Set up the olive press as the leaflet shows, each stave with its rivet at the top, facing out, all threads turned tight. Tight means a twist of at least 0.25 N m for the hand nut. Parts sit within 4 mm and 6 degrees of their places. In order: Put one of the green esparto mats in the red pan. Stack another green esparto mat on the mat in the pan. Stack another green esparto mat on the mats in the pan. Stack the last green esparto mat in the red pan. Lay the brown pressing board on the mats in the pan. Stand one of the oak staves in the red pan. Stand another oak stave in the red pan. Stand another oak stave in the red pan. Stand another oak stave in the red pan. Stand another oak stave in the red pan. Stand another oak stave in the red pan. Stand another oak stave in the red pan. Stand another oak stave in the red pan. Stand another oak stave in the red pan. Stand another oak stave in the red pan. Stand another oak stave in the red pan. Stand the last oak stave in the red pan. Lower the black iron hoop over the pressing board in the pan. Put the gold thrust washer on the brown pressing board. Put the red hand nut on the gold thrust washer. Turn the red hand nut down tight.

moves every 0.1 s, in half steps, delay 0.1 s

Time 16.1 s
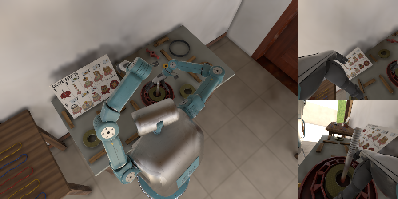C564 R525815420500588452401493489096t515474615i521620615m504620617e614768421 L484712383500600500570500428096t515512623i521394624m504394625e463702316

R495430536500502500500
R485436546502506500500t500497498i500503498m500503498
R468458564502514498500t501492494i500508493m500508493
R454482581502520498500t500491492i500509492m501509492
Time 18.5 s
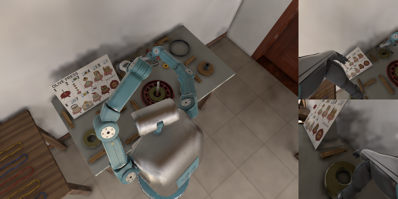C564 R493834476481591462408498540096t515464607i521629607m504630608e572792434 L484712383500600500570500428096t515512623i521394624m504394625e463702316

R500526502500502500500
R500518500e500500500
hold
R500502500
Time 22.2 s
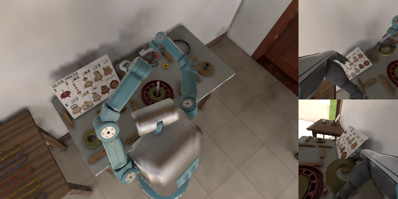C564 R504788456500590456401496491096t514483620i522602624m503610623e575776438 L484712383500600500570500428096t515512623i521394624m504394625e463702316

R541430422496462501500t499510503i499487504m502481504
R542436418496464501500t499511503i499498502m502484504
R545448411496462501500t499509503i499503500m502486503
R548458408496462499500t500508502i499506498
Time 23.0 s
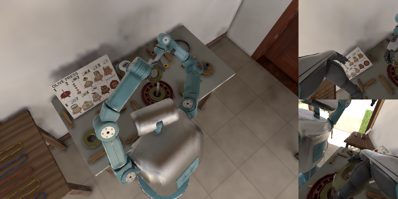C564 R522772422521589459417494445096t514487621i521602625m504608625e582773437 L484712383500600500570500428096t515512623i521394624m504394625e463702316

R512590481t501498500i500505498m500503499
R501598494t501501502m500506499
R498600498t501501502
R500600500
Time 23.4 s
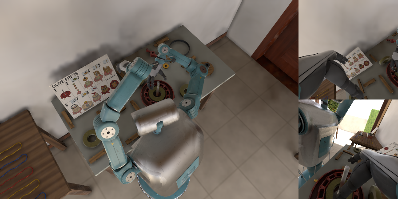C564 R524791418524588459419494441096t515486622i521602625m504606625e591779433 L484712383500600500570500428096t515512623i521394624m504394625e463702316

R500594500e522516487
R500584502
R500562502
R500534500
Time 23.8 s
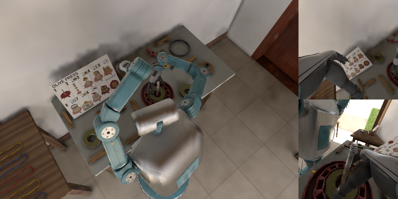C564 R524810418524588459419494441096t515487623i521602625m504607625e595783431 L484712383500600500570500428096t515512623i521394624m504394625e463702316

hold
hold
hold
R500500500t500494497i501512495m500505498
Rt500489494i500515492m500511494
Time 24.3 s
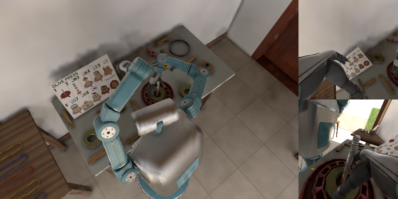C564 R524813418524588459419494441096t515486623i521603625m504607625e596784430 L484712383500600500570500428096t515512623i521394624m504394625e463702316

Rt500486492i500517490m500513491
Rt497485489i500519486m500517487
Rt499488490i500514488
Rt501493493i500510491m500509493
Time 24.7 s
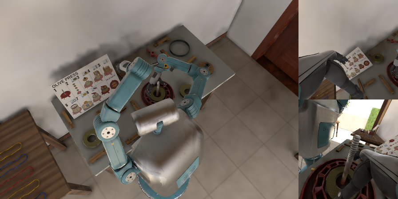C564 R524813418524588459419494441096t514468611i521626611m504627611e596784430 L484712383500600500570500428096t515512623i521394624m504394625e463702316

Rt502496496i500504496
Rt501498498
hold
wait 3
R485498515498506500500
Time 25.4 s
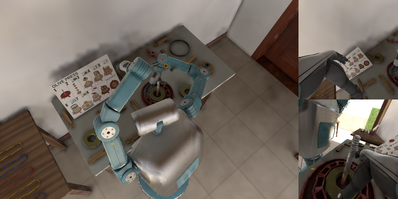C564 R524813418524588459419494441096t515464607i521630607m504631608e596784430 L484712383500600500570500428096t515512623i521394624m504394625e463702316

R466496532498516500500
R445494550496526501500
R431494563496532501500
R425498571496534501500
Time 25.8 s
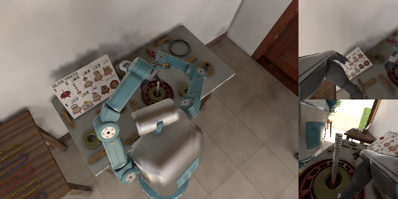C564 R514811428516587453411492456096t515464607i521630607m504631608e588787432 L484712383500600500570500428096t515512623i521394624m504394625e463702316

R423502571496536501500
R423506571496536503500
R423510571496536503500
R425516571496536503500e444500507
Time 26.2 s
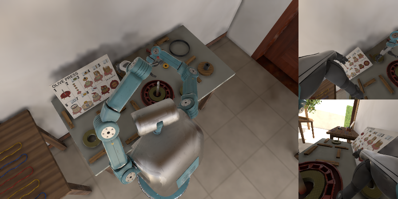C564 R499812441504585448403490477096t515464607i521630607m504631608e578789434 L484712383500600500570500428096t515512623i521394624m504394625e463702316

R427520570497536505500e446498505
R429528570497536505500e445504501
R431536563497536505500e447508499
R443538551498530502500
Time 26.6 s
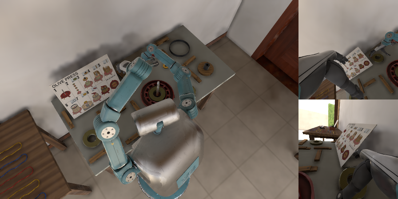C564 R483817455489583445401488503096t515464607i521630607m504631608e565789435 L484712383500600500570500428096t515512623i521394624m504394625e463702316

R463532536500522502500
R481518518502512502500
R493508507
hold
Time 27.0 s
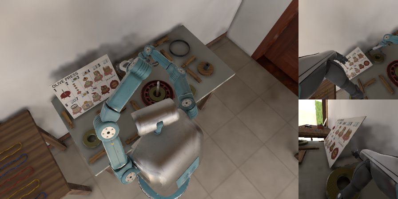C564 R476822461480583447402487516096t515464607i521630607m504631608e558791434 L484712383500600500570500428096t515512623i521394624m504394625e463702316

hold
hold
R500510500
R500522500
R500538500
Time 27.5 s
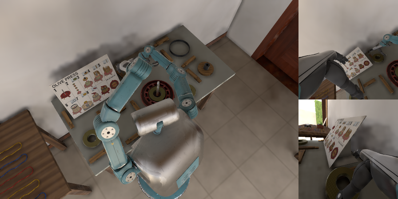C564 R476824461480583447402487516096t515464607i521630607m504631608e558792434 L484712383500600500570500428096t515512623i521394624m504394625e463702316

R500548498
R500546498
R502538500
R500526500
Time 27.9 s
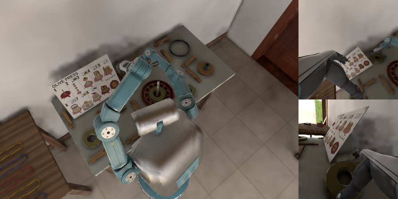C564 R476832461480583447402487516096t515464607i521630607m504631608e557794433 L484712383500600500570500428096t515512623i521394624m504394625e463702316

R500516500500502500500
R500508500
hold
hold
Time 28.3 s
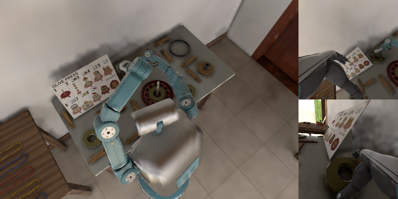C564 R476836461480583447402487516096t515464607i521630607m504631608e556796432 L484712383500600500570500428096t515512623i521394624m504394625e463702316

Rt500505505i500494505m500494505
Rt500511509i500489509m500488509
Rt500512509i500488510m500488510
Rt500510507i500488509m500488509
Rt500503503i500487508m500488508
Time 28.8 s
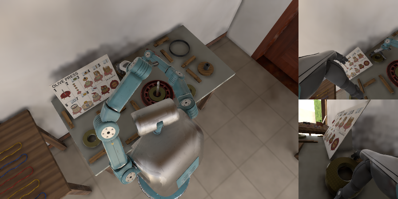C564 R476836461480583447402487516096t515472614i521620615m504621616e556796432 L484712383500600500570500428096t515512623i521394624m504394625e463702316

Rt500496496i500497501m500500499
Rt500497497i500497500m500503497
Rt500502500i500496501m500499499
Rt500507504i500493503m500496502
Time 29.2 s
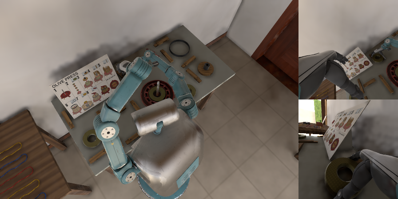C564 R476836461480583448402486516096t515472614i521614619m504615620e556796432 L484712383500600500570500428096t515512623i521394624m504394625e463702316

Rt500507503i500493503m500495502
R500498500t500507503i500492504m500496502
R500490500t500507503i499490504m500496502
R500474500t500507503i499487505m500495502
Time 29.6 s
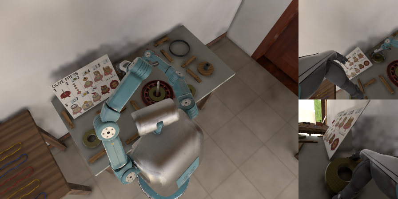C564 R476836461480583447402487516096t515478617i522613620m504611622e557796432 L484712383500600500570500428096t515512623i521394624m504394625e463702316

R500452500t501509503i499486505m500494502
R500444500t501510503i499486505
R500450500t500510503i499485505
R500466500t499509503i499484505m500493502
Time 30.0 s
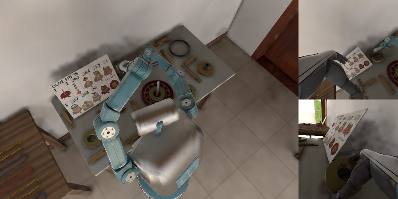C564 R476828461480583448402487516096t516481619i521611622m504609623e558794433 L484711383500600500570500428096t515512623i521394624m504394625e463702316

R500484500
Rt499510503i499483505m501492502
Rt499511503i499483505m501489502
Rt499514503i500493502m502485502
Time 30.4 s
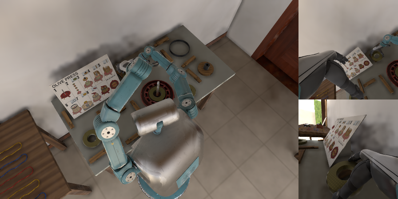C564 R476823461480583448402487516096t516485621i521598626m503612624e559792434 L484712383500600500570500428096t515512623i521394624m504394625e463702316

R500496500t498508502i500501500m502486502
R505478495498496500500t498505501i500504499m502487502
R512454489496494501500t498503501i500505499
R523428483492492500500t499502500i499504499m502488502e520472510
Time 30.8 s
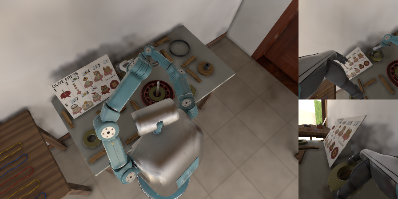C564 R477820460481582446402487515096t515486621i521598627m503612624e560791435 L484712383500600500570500428096t515512623i521394624m504394625e463702316

R532410475487490499500t499501500i499503499e529464510
R538402468487490499500m501489502
R544404464488488500500t499504501i499500500m501487502
R549410459488488500500t499506502i500501500
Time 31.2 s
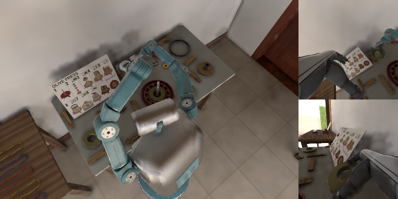C564 R482804456484579440401488510096t515484620i521600626m504611624e564785436 L484712383500600500570500428096t515512623i521394624m504394625e463702316

R552414456487488499500m501488502
R557420451487488497500
R563424448487488499500t500505501
R566432445487490499500i500501500m501488502
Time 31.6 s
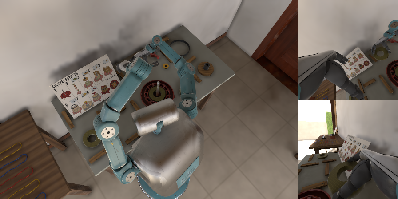C564 R494786446490573433401489503096t515484621i521600626m504611624e572781437 L484712383500600500570500428096t515512623i521394624m504394625e463702316

R569440441487490497500t499503500i500502499m501489502e560482492
R573450438487488497500
R576460435485488499500
R578476435485488499500t499503501i500497501
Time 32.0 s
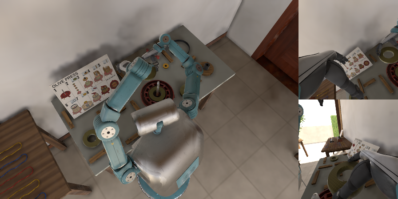C564 R509773434497568427400491496096t515483620i521601625m504611624e585778435 L484712383500600500570500428096t515512623i521394624m504394625e463702316

R576496435487490497500
R557530451491492496500
R533564471
R512588489496498501500m501491501
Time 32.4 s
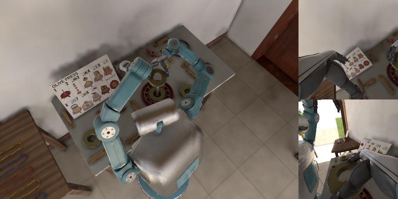C564 R524772421503562422401493490096t515482620i521599626m504610624e602775429 L484711383500600500570500428096t515512623i521394624m504394625e463702316

R504596499t500503501
R500600502i500501500e512502491
R500598500
R500592500
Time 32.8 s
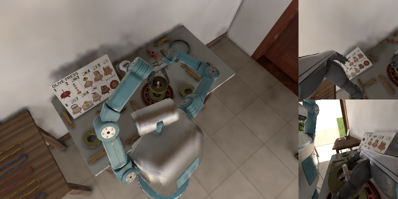C564 R526792419504560420401492489096t515482620i521599626m504610624e608775425 L484712383500600500570500428096t515512623i521394624m504394625e463702316

R500584500t500504501i500499500
R500562500t500505502i499498501m501489502
R500540500
R500520500m501490502
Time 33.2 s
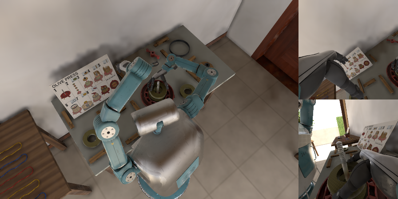C564 R526809419504560420401492489096t515482620i521599626m504610624e608778425 L484712383500600500570500428096t515512623i521394624m504394625e463702316

R500506500
Rt499504501i500502500m501491502
Rt499503500i500503499m501491501
Rm500492501
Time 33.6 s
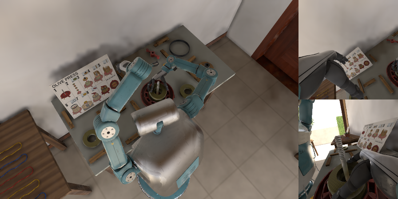C564 R526812419504561421401492489096t515482620i521597627m504611625e607779425 L484712383500600500570500428096t515512623i521394624m504394625e463702316

Rt500501501i500501500m500496501
R500500500t500501501i500499501m500501500
Rt500501500i500499500
Rt500498498i500505498m500505497
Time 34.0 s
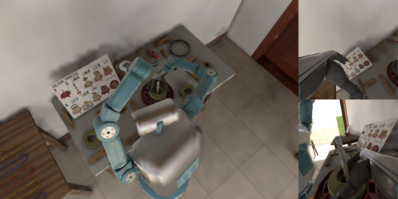C564 R526811419504561421401492489096t515482620i521598626m504610625e607779425 L484712383500600500570500428096t515512623i521394624m504394625e463702316

Rt500493496i500516493m500508494
Rt502488493i500518491m501511491
Rt500485489i500522486m501513489
Ri500518487m500513489
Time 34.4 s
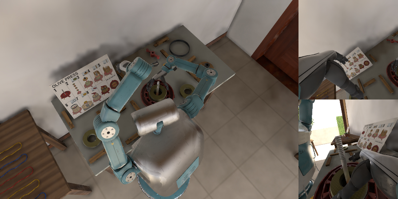C564 R526811419504561421401492489096t516475617i521611621m504618619e607779425 L484712383500600500570500428096t515512623i521394624m504394625e463702316

Ri500512490
Rt500498496
Rt500499498m500501499
hold
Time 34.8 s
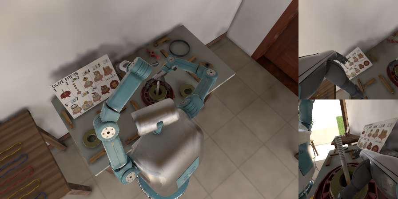C564 R526811419504561421401492489096t515464607i521629607m504631608e607779425 L484712383500600500570500428096t515512623i521394624m504394625e463702316

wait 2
R500504500506500499500t500505505i500495505m500495505
R500508500514500499500
R500512500522502499500m500494504
R502514498529502500500t500503503i500495504m500494504
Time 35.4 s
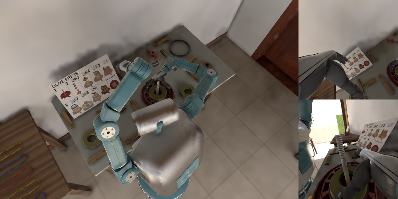C564 R526813419504566425401493489096t515468610i521625611m504626612e609777424 L484712383500600500570500428096t515512623i521394624m504394625e463702316

R502516498533502499500m500496503
R500518498535502499500t500503502
R499518496533502499500
R501516496531502500500i500497502m500498501
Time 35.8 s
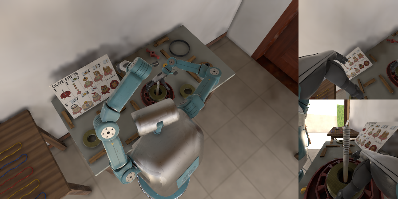C564 R526817419504580440401496489096t515470613i521621614m504622616e611773423 L484712383500600500570500428096t515512623i521394624m504394625e463702316

R502514498527502501500t500499500i500499500m501500500
R500510498520500500500i500499500m500499500
R500506500t500503501i500498501m500498500
Rt500501500i500501499m500501500
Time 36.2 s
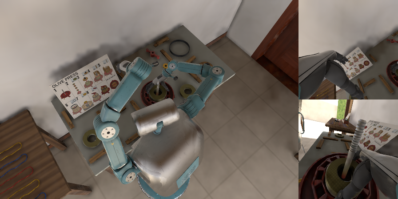C564 R526820419503590456401498489096t515471613i521620615m504621616e614768421 L484712383500600500570500428096t515512623i521394624m504394625e463702316

Rt500503501i500499500m500500501
Rt500499499i500502499m500501500
hold
Rt500503503i500498503m500494504
Rt500510507i500491507m500489508
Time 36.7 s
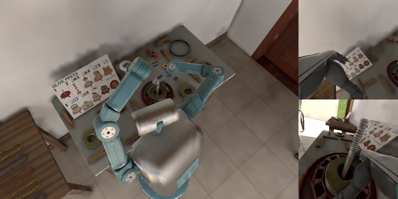C564 R526820420503590457401498489096t515474615i521620615m504620617e614768421 L484712383500600500570500428096t515512623i521394624m504394625e463702316

Rt500511507i500488508m500488508
Rt500507503i500492504m500494503
Rt500498497i500495501m500499499
Rt500503499i500494502m500498499
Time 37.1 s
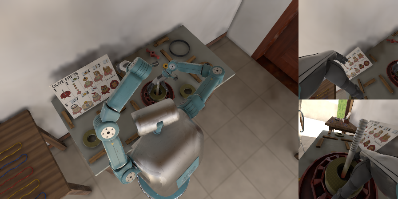C564 R526820420503590457401498489096t515478618i521613620m504612623e614768421 L484712383500600500570500428096t515512623i521394624m504394625e463702316

Rt500509502i500491503m500496500
Rt501518506i499487504m500493501
Rt501524507i499482505m500490502
Ri499482505
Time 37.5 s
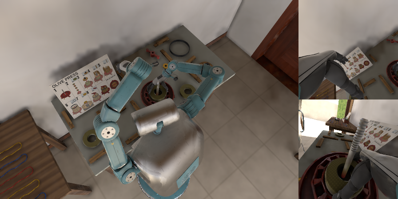C564 R526820420503590457401498489096t515482619i521611621m504610622e614768421 L484712383500600500570500428096t515512623i521394624m504394625e463702316

Rt501525506i499480506m500488503
Rt501525505
hold
R500502498
Rt499520504i499481505m500489501
Rt499518504i499482505m500490502
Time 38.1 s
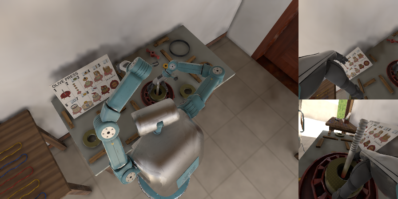C564 R526820420503590457401498489096t516484621i521611621m504610624e614768421 L484712383500600500570500428096t515512623i521394624m504394625e463702316

R500500498t499517504i499483505
R500498498500500500500t499516504
R497498495500500502500t499516503i500484504m500491501
R494498493501500504500t499515503i500485504
Ri500486504m501492501
R500502498498500502500t498510502i500489504m500493501
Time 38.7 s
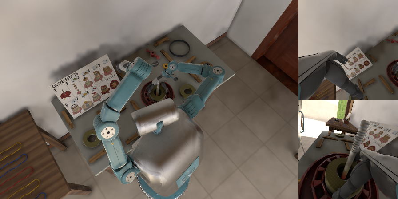C564 R525820419502591458401496489096t516484621i521611621m504610623e614767421 L484712383500600500570500428096t515512623i521394624m504394625e463702316

Rt500503501i500496502m500498501
Rt500499500i500499500m499500500
Rt500498499i500500499m500500499
Rt500498499i500500499m500501499
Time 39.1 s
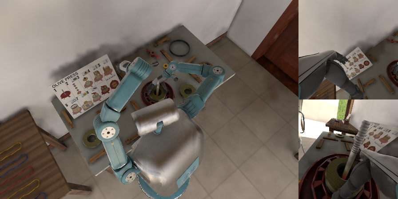C564 R525820418501590457401496489096t516483620i521614620m504612623e615767421 L484712383500600500570500428096t515512623i521394624m504394625e463702316

Rt499498498i500501499m500501498
Rt499496497i500504497m500506495
Rt499491494i500508494m500510492
Rt499493496i500506496m500508495
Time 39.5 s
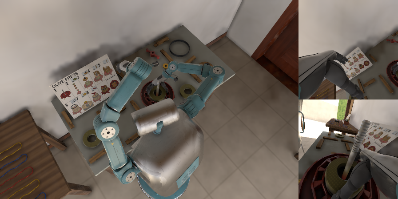C564 R525820418501590457401496489096t516478618i521617618m504616619e615767421 L484712383500600500570500428096t515512623i521394624m504394625e463702316

Rt498497498i500503498m500503498
Rt500500499
hold
hold
R499486504
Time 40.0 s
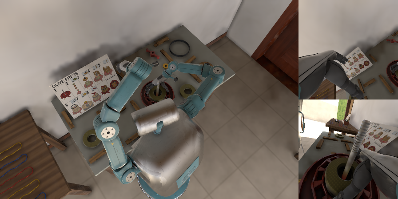C564 R525820418501590457401496489096t514474614i521621614m504622616e615767421 L484712383500600500570500428096t515512623i521394624m504394625e463702316

R498468511
R500446518
R501434522
R503426524
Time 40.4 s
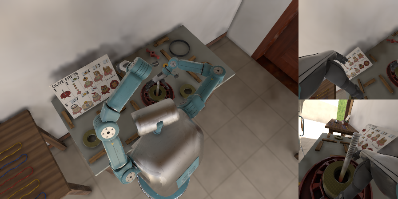C564 R525812421501590457401496489096t514473614i521621614m504622616e614766421 L484712383500600500570500428096t515512623i521394624m504394625e463702316

R510422520500502500500t502496498i500502498m500503498
R528418515500504500500t502492494i500508493m500508493
R549420510500508500500t501491492i500508493m500508493
R571432508500508498500e545420444
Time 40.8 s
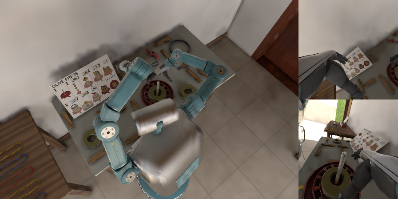C564 R529795425500590457400495491096t515467610i521626610m504627611e615763420 L484712383500600500570500428096t515512623i521394624m504394625e463702316

R587448506500510498500e547420429
R596476509500510498500
R602500509500508500500
R600526510500508498500
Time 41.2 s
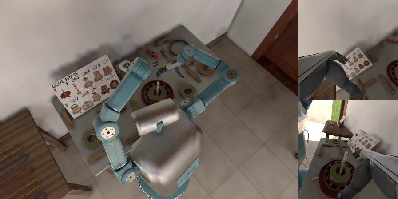C564 R550787427497591458400496499096t515464606i521630607m504630608e627745402 L484712383500600500570500428096t515512623i521394624m504394625e463702316

R594544509500508498500
R586560509500508498500
R579570508500510498500
R571578506500510498500
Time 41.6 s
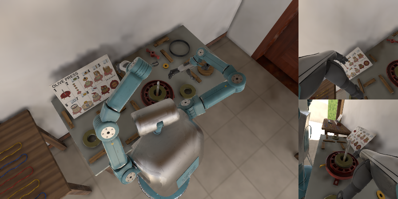C564 R567796429494590458400496505096t515464606i521630607m504630608e631743393 L484712383500600500570500428096t515512623i521394624m504394625e463702316

R562584505502508498500
R554592505501508496500
R546592505501508496500
R533578503502508498500
